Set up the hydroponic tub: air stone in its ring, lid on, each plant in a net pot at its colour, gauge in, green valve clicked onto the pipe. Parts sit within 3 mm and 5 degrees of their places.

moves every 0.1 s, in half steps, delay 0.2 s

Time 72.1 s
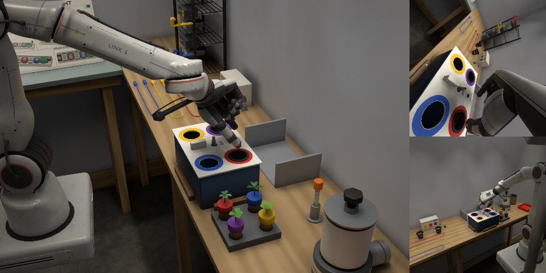C532 R515658516554584501496501600044t521521677i521612678m509561605r486557594l470555585e391562474

R482490600503482499500
R481494601503482499500
R481494601503480499500
R482496600502480501500
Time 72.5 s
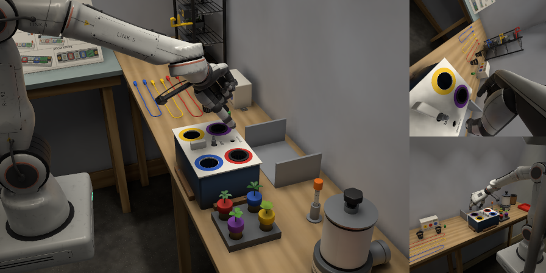C532 R511656541554584509483501598044t521521677i521612678m509561605r486557594l470555585e394562476

R482498600502480501500
R482500600503480499500
R482498600504480500500
R483500598504482500500
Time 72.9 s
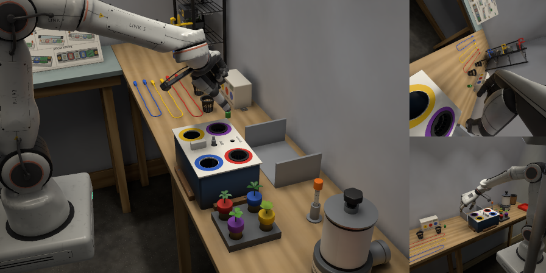C532 R507656561552584515470502595044t521521677i521612678m509561605r486557594l470555585e400563479

R485506599503480499500
R483512598503480499500
R483518598504482500500
R484522596504484500500
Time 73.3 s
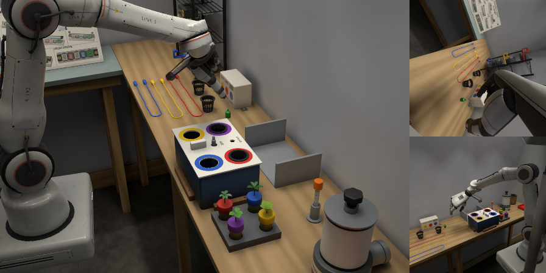C532 R504657583549584522457502590044t521521677i521612678m509561605r486557594l470555585e408565486

R485526594503484499500
R484530592503482499500
R485530585503484499500
R488528571504486500500
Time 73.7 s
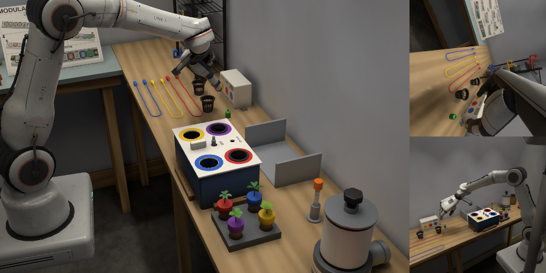C532 R500662606546584528446501584044t521521677i521612678m509561605r486557594l470555585e416570497

R491528554504488500500
R494530531
R496532511503498499500
R498526499
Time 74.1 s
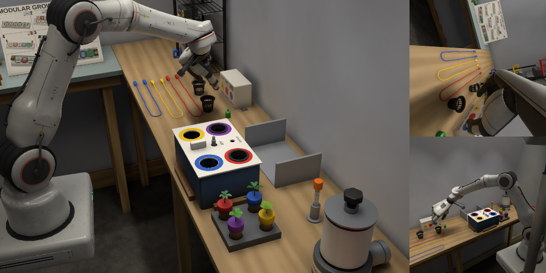C532 R497669621543584533438501579044t521521677i521612678m509561605r486557594l470555585e423577508

hold
hold
R499498497
hold
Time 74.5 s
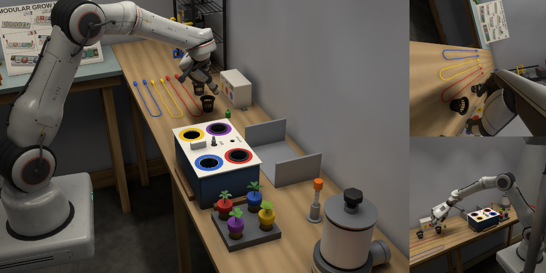C532 R497673621543584534438500579044t521521677i521612678m509561605r486557594l470555585e424578510

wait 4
R497496496
hold
hold
hold
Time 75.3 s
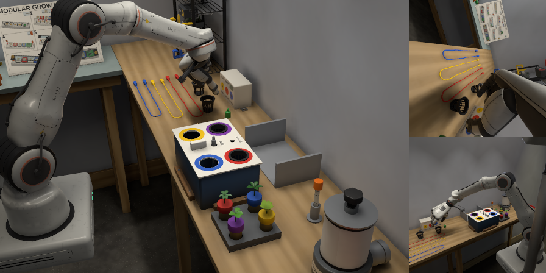C532 R497673621543584534438500579044t521521677i521612678m509561605r486557594l470555585e424578510

R499512497
R499526497
R498534499
R498534499
R499532497500500500500
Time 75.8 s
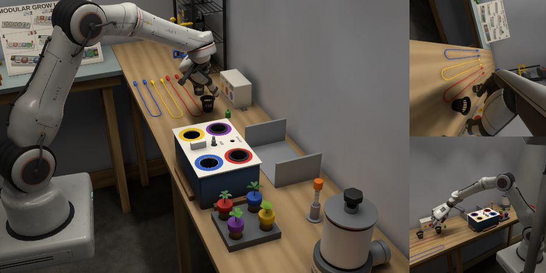C532 R497677621543584534438500579044t521521677i521612678m509561605r486557594l470555585e425579510

R499526497
R499514497
R497502496
hold
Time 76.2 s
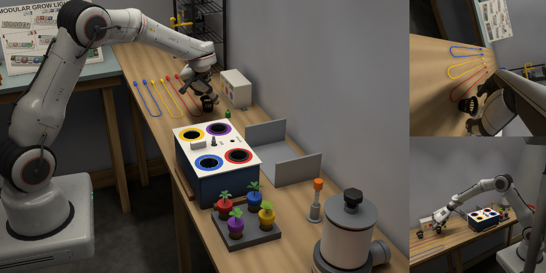C532 R497684622543584534438500579044t521521677i521612678m509561605r486557594l470555585e427581512

hold
hold
Rt500505500i500497500
Rt500507500i500495500
hold
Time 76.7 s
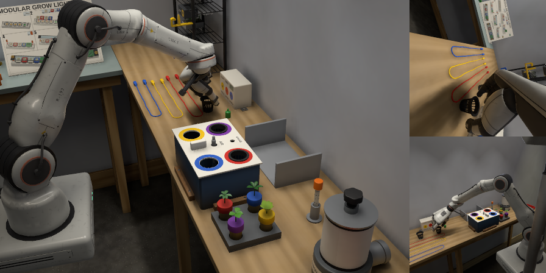C532 R497685621543584534438500579043t521522677i521611678m509561605r486557594l470555585e427581512

Rt500505500i500495500
Rt500504500i500495500
Rt500504500i500495500
Rt500504500i500495500
